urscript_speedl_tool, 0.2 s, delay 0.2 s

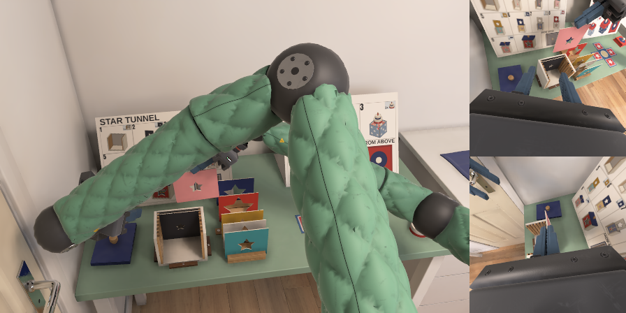R -105 658 802, -80 59 -12, -15 0 99, 1. L -250 651 638, 31 56 77, 93 0 -37, 48. Base. Camera 1719, 0 61 79, 100 0 0

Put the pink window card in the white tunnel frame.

speedl(in_tool([0.040, -0.037, 0.058, 0.03, -0.03, -0.01]), a=5) # right
rq_move(254) # right
speedl(in_tool([0.000, 0.000, 0.000, 0.00, 0.00, 0.00]), a=5) # left
rq_move(144) # left
set_base([0.000, 0.000, 0.00])
